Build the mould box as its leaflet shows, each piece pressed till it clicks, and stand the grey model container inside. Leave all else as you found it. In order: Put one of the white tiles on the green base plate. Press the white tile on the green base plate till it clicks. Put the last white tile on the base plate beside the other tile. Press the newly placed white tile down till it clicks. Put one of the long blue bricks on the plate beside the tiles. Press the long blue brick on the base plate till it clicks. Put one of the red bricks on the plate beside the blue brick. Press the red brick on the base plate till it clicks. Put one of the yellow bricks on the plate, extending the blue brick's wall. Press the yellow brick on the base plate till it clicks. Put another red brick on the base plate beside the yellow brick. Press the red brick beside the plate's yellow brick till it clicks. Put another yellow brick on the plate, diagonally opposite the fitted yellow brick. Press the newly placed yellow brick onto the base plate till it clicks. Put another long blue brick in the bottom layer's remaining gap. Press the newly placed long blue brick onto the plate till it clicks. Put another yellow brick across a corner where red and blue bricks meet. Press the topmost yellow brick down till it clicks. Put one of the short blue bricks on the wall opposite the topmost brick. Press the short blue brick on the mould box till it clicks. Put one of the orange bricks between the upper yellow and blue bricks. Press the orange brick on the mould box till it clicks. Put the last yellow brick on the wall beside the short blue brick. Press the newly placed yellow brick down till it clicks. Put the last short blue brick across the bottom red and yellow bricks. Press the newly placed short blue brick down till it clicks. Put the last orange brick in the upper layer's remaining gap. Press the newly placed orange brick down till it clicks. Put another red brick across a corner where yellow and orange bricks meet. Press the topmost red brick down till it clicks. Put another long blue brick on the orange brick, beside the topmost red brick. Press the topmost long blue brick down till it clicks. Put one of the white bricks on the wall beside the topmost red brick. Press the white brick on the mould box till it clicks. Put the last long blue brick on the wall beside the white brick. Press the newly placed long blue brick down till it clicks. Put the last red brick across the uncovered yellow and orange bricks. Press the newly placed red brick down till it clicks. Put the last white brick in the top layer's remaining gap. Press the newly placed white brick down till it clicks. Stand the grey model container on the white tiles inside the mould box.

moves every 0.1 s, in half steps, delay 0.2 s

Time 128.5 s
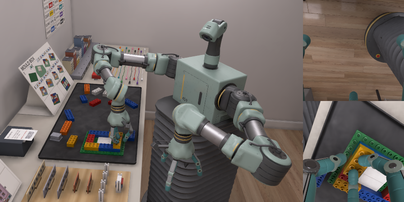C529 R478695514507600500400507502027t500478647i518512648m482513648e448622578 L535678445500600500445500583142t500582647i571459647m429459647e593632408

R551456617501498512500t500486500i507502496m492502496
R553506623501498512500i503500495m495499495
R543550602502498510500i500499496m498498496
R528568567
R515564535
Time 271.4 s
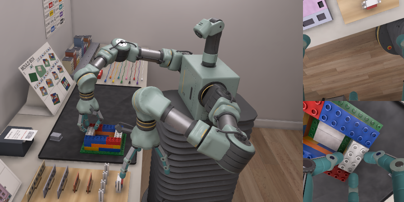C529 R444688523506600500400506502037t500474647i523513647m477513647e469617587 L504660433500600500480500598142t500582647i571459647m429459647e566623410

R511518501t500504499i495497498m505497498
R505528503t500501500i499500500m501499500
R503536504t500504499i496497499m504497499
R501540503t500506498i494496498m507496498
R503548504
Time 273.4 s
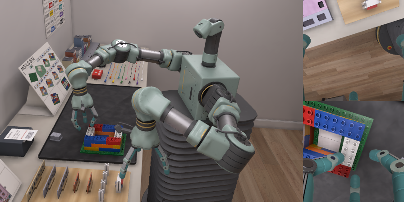C529 R436683523517598493409518538056t500469646i533522650m469520649e470620582 L504660433500600500480500598142t500582647i571459647m429459647e566623410

R429498510482594483500
R431498511481594485500
R433498512479596489500
R430502513475596491500
R428504512473596495500
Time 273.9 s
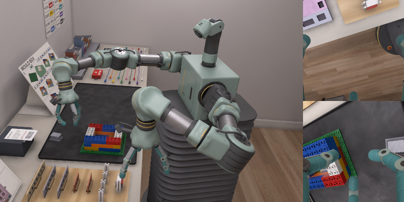C529 R421683523517594469454535582055t500465646i531518647m469518647e469627583 L504660433500600500480500598142t500582647i571459647m429459647e566623410

R429518510476588499500
R437538508479574500500
R452552504484554501500
R473554504490532502500
R489542503
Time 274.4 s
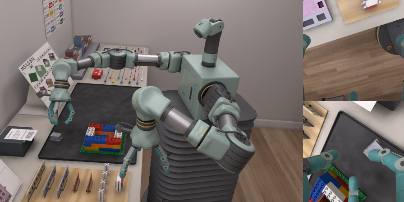C529 R406687525495587451508549587055t500465646i531518647m469518647e466633595 L504660433500600500480500598142t500582647i571459647m429459647e566623410

hold
hold
hold
hold
hold
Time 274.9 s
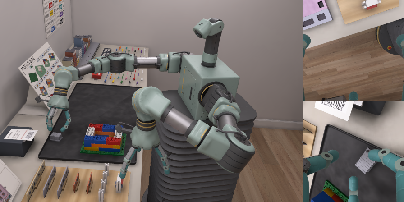C529 R403694525490585449517552584055t500465646i531518647m469518647e466637596 L504660433500600500480500598142t500582647i571459647m429459647e566623410

hold
hold
R505498503
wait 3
R505506503
R506514501
R506522501500498500500
R506524501
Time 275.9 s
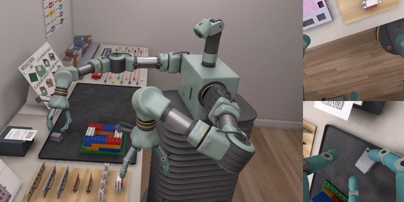C529 R403694525490585449517552584055t500465646i531518647m469518647e466638597 L504660433500600500480500598142t500582647i571459647m429459647e566623410

R505522503
R504516505t500504500i496498500m503498500
R503508504i495497500m504497500
R504504502t500504500
Rt500504500i495497500m504498500
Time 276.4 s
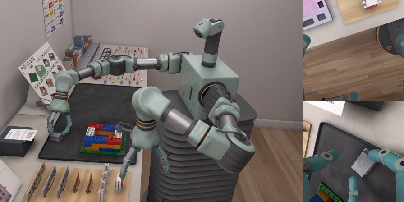C529 R403699524490585449516552584052t500466646i530517647m471517647e466641596 L504660433500600500480500598142t500582647i571459647m429459647e566623410

Rt500504500i495497500m504498500
Rt500504500i495497500m504498500
Rt500504500i495497500m504498500
Rt500504500i494497499m504498500
Rt500504500i498500499m505498500
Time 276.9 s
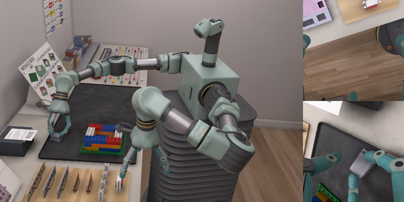C529 R403700524490585449516552584039t500473646i524513647m476514647e466641596 L504660433500600500480500598142t500582647i571459647m429459647e566623410

Rt500504500m501500500
Rt500504500
Rt500504500
Rt500504500
Rt500504501i498501500
Rt500504501
